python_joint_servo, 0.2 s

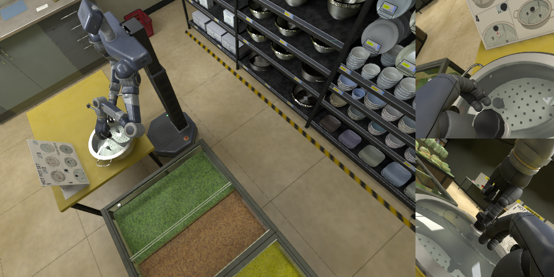R joints -85 -24 23 115 -33 -27 44, 323 90 905, 40 43 -81, 56 59 59, 52, tips 17 15 123, 24 81 125, 6 81 126, -10 40 66, -21 39 59. L joints 50 59 -99 121 22 -105 98, 414 181 935, 1 -1 -100, -83 -55 0, 53, tips 15 -12 124, 24 -80 125, 6 -81 126, -10 -40 66, -21 -39 59. Torso joints 619. Base. Camera 159 1300 2163, -18 -45 -88, -80 59 -13
right.servo_j([-1.488, -0.414, 0.395, 2.006, -0.572, -0.468, 0.769])
right.gripper.move(0.052)
right.move_thumb(0.017, 0.015, 0.123)
right.move_index(0.024, 0.081, 0.125)
right.move_middle(0.006, 0.081, 0.126)
right.move_ring(-0.010, 0.040, 0.066)
right.move_little(-0.021, 0.039, 0.059)
left.servo_j([0.868, 1.029, -1.734, 2.120, 0.376, -1.840, 1.706])
left.gripper.move(0.053)
left.move_thumb(0.015, -0.012, 0.124)
left.move_index(0.024, -0.080, 0.125)
left.move_middle(0.006, -0.081, 0.126)
left.move_ring(-0.010, -0.040, 0.066)
left.move_little(-0.021, -0.039, 0.059)
torso.move(0.619)
base.move(0.000, 0.000, 0.000)

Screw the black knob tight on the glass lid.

right.servo_j([-1.475, -0.413, 0.386, 1.988, -0.592, -0.455, 0.782])
right.gripper.move(0.063)
right.move_thumb(0.016, 0.003, 0.123)
right.move_middle(0.006, 0.081, 0.125)
right.move_ring(-0.010, 0.040, 0.065)
right.move_little(-0.021, 0.040, 0.059)
left.servo_j([0.846, 1.025, -1.726, 2.111, 0.376, -1.875, 1.721])
left.gripper.move(0.054)
left.move_index(0.024, -0.081, 0.125)
